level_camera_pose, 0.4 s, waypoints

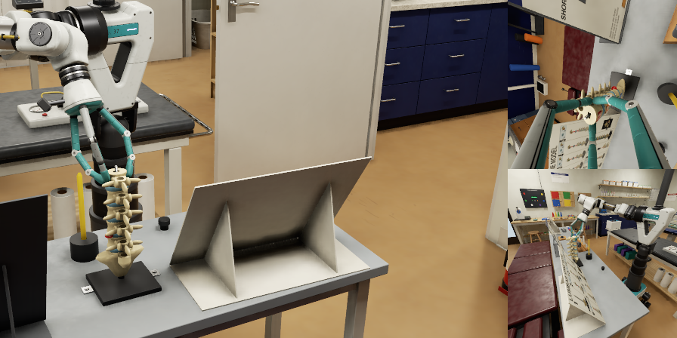R -276 592 1288, 35 83 -45, -7 50 86, 27, tips 0 -7 199, 7 4 199, -40 24 200. Base. Camera 849, 1 40 92, 100 -4 0
R431648572535583455493550586027t500500500i500500500m500500500 B500500500

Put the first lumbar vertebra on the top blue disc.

R431648572535582455493550586043t500494502i500499500m482511500
